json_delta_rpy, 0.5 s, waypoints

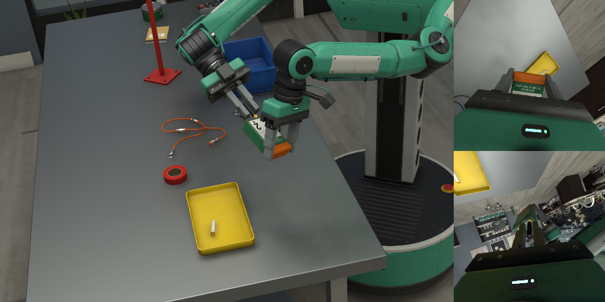R 730 -157 234, 43 77 -46, -80 57 20, 15. L 798 -64 186, 26 -12 -96, 90 -33 29, 65. Camera 1951 413 1077, -72 -38 -58, -40 91 -11

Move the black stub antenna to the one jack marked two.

{"right": {"position": {"x": -0.3, "y": -0.2, "z": -0.5}, "rotation": {"roll": 0.3, "pitch": 0.5, "yaw": -0.2}, "grip": 0.00}, "left": {"position": {"x": -0.1, "y": -0.2, "z": 0.6}, "rotation": {"roll": -0.1, "pitch": 0.0, "yaw": 0.0}, "grip": 0.50}}
